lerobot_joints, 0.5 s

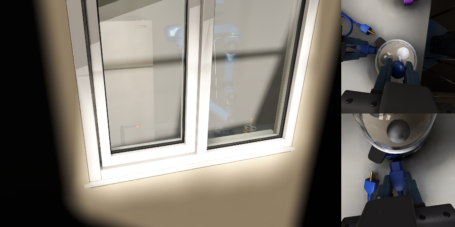R joints -27 21 49 15 -91 -146, 388 3 33, -42 7 -90, 17 99 0, 26. L joints -27 -17 115 17 -92 -72, 285 36 137, -5 -31 -95, -98 19 0, 26. Torso joints 816. Base. Camera 2072 -1176 1094, -85 36 -39, 39 92 0
{"right_j1.pos": -26.6, "right_j2.pos": 21.1, "right_j3.pos": 49.4, "right_j4.pos": 14.7, "right_j5.pos": -91.3, "right_j6.pos": -146.1, "right_grip.pos": 28, "left_j1.pos": -26.9, "left_j2.pos": -17.5, "left_j3.pos": 115.0, "left_j4.pos": 17.4, "left_j5.pos": -92.2, "left_j6.pos": -72.4, "left_grip.pos": 28, "t1.pos": 816.0, "forward.pos": 0.0, "left.pos": 0.0, "turn_left.pos": 0.0}

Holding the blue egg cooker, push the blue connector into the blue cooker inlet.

{"right_j1.pos": -28.1, "right_j2.pos": 18.8, "right_j3.pos": 53.0, "right_j4.pos": 15.5, "right_j5.pos": -92.7, "right_j6.pos": -144.3, "right_grip.pos": 0, "left_j1.pos": -26.8, "left_j2.pos": -17.2, "left_j3.pos": 111.8, "left_j4.pos": 17.3, "left_j5.pos": -89.6, "left_j6.pos": -73.2, "left_grip.pos": 0, "t1.pos": 814.4, "forward.pos": 0.1, "left.pos": -0.1, "turn_left.pos": 0.0}
